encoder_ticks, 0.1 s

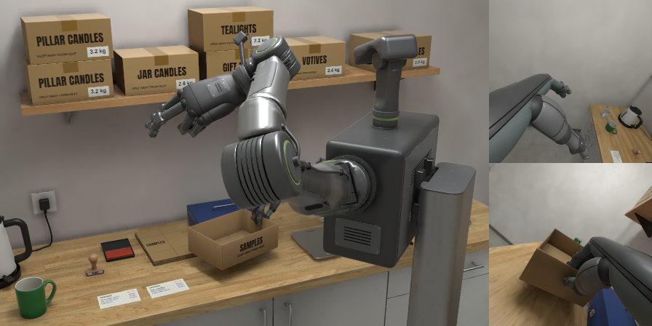R joints 13 36 92 -84 74 116, 576 -303 116, 14 46 -87, 34 81 48, 1, tips 17 46 148, 27 64 149, 7 65 149, -12 51 67, -26 49 61. L joints 67 116 142 -80 105 -45, 364 428 697, 66 -18 -73, -35 -94 -8, 114, tips 18 13 147, 28 -124 148, 8 -124 149, -12 -48 79, -26 -46 71. Torso joints 921. Camera -350 1379 1029, 48 -81 -34, -86 -50 -1
2195,2454,3091,1090,2885,3368,1,17,46,148,27,64,149,7,65,149,-12,51,67,-26,49,61,2809,3366,3667,1141,3241,1537,114,18,13,147,28,-124,148,8,-124,149,-12,-48,79,-26,-46,71,921

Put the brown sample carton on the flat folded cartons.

2219,2436,3153,1015,2838,3491,0,20,66,141,26,56,146,6,56,145,-12,52,66,-25,48,61,2814,3358,3667,1141,3250,1539,114,18,13,147,28,-124,148,7,-124,149,-12,-47,79,-25,-46,71,921
